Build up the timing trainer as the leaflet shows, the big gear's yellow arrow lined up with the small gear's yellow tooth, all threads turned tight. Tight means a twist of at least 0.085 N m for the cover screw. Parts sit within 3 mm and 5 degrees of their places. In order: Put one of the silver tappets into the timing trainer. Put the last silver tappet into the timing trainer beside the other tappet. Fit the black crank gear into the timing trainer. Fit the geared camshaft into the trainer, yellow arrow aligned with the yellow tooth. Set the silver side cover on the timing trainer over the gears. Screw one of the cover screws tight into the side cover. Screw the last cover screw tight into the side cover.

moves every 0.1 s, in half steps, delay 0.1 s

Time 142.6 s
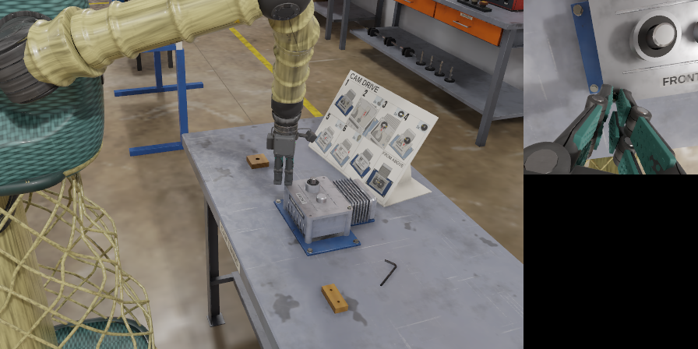C531 R520694570500600500477500403008e509548490

R506500510500606500500e495480534
R508500508500608500500e494478536
R509500507500608500500e492474537
R510500503501610498500e490474543
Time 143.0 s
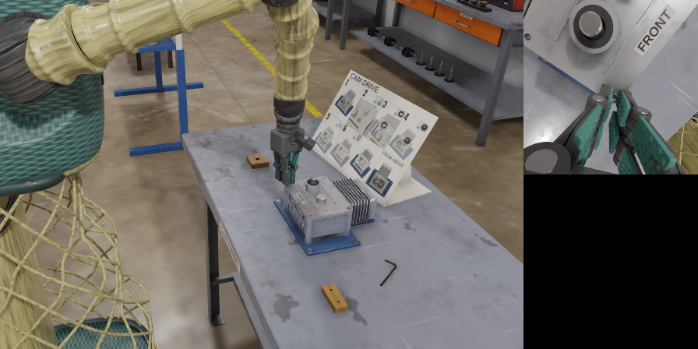C531 R522694572500600500415500448008e508544497

R510500501501612498500e487472546
R511500499500614500500e486470552
R512500495500616500500e482468557
R510500494498616499500e481466561
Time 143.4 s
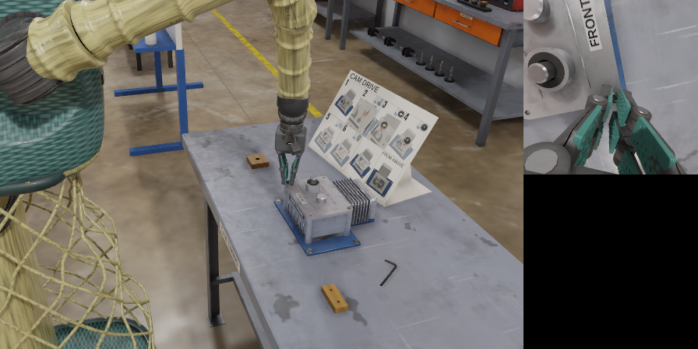C531 R524694573500600501404500529008e505538506

R507500491498616499500e478468564
R505500489498616499500
R503500488498618499500
R499500487498616499500
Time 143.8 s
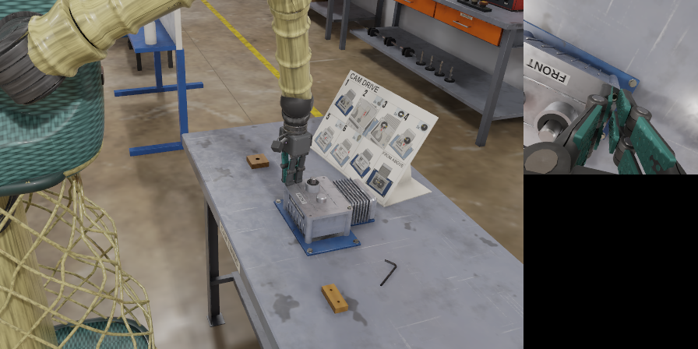C531 R527694571500600501462499592008e501531518

R497500487498616499500e473476567
R495500488498616501500
R493500490498616501500
R488500490498618499500
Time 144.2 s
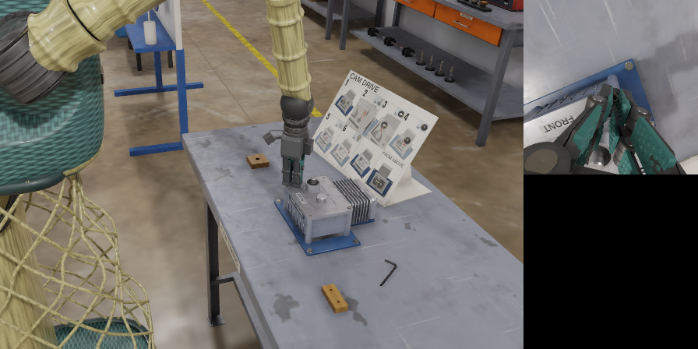C531 R527694568500600501547499588008e496526531

R487500494498616499500
R487500496498614501500e475494551
R486500498499614502500
R485500502500616500500
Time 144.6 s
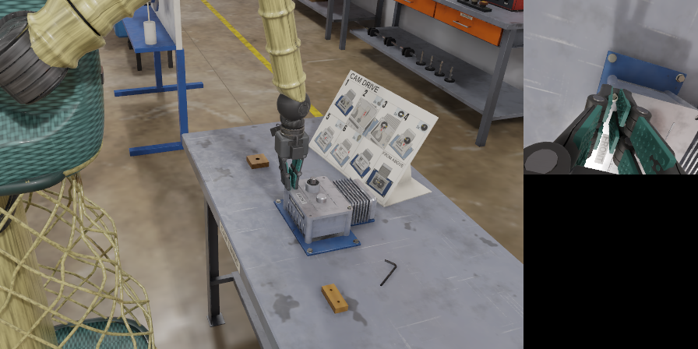C531 R524694566501600500598499519008e490524544

R486500504500616500500
R488500507499616502500
R489500509499606502500e477502546
R492500508500592500500
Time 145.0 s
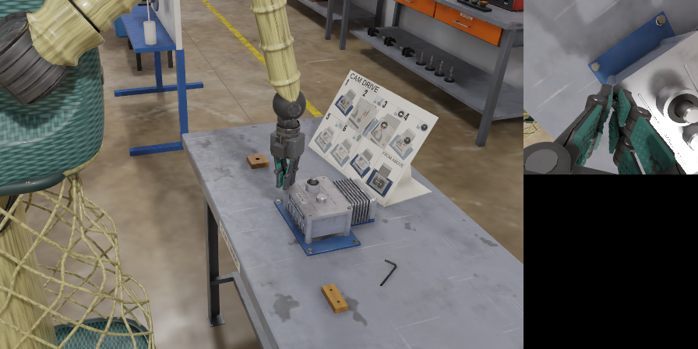C531 R522694567501600500577499437008e484523556

R494500507500568500500
R497500503500532500500
hold
hold
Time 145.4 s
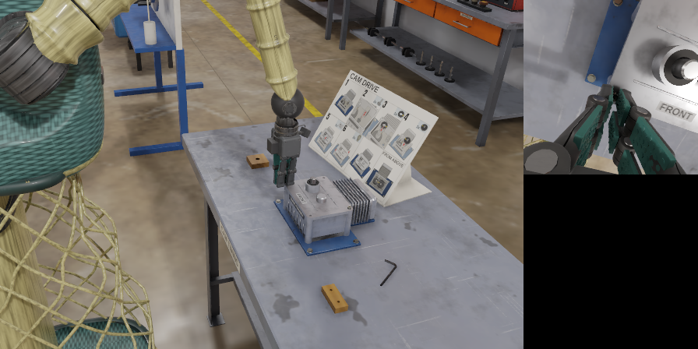C531 R521694568501600500537499407008e480524563

R498500499502500501511
hold
hold
hold
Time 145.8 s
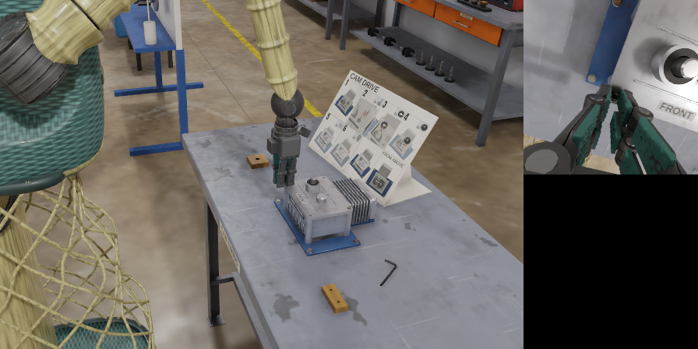C531 R520694568501600500537500407019e481523562

R502500499500486500500
R503498497498456499500
R506496493500426500500
R508498492500404500500
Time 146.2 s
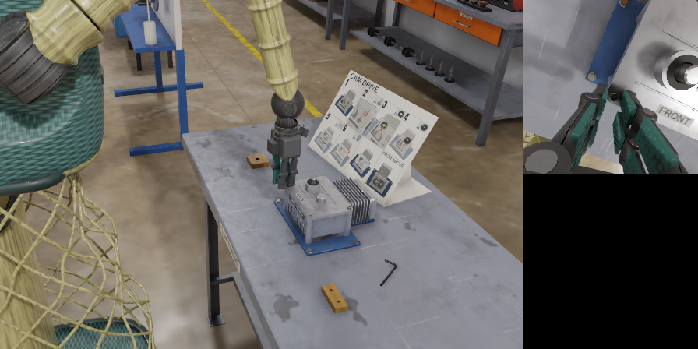C531 R521694568501600500550500414019e481523560

R510500493500392500500e527500449
R509500496500388500500e527502447
R511500497500386500500e527502447
R512500501500388500500e526504451
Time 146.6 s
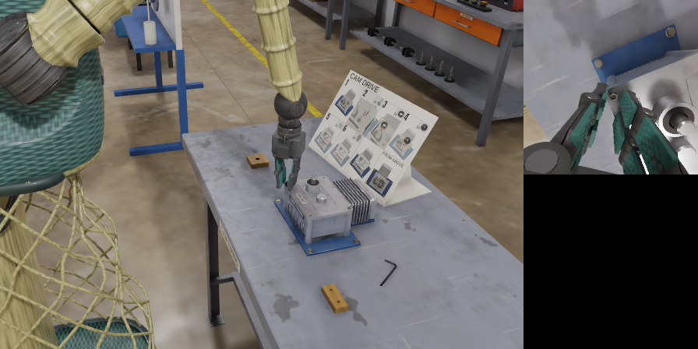C531 R523694566501600500596500474019e487523550

R512500503500388500500e525506449
R511498505500388500500e525508449
R511498505500388500500e525510449
R508500508500390500500e525514447
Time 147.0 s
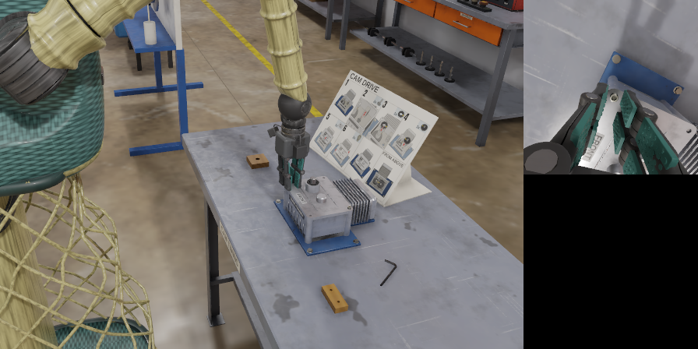C531 R525694567500600500589500546019e492524539

R505502512498388499500e526518443
R503500513500388500500
R501498513500388500500
R499500512500388500500
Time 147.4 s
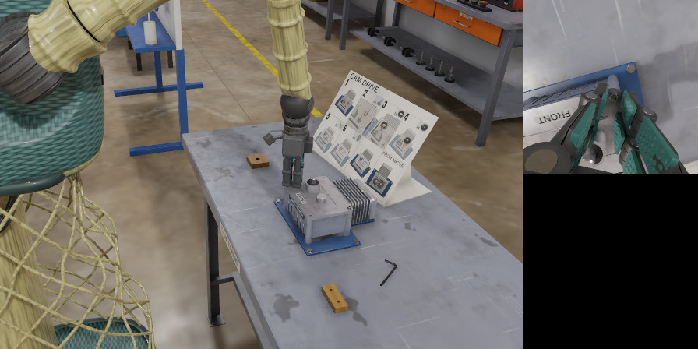C531 R527694569500600500514500599019e498528527

R496500513500390500500e525528440
R493500510500390500500e524530436
R492500508500388500500e523532440
R490500507500390500500e519532445
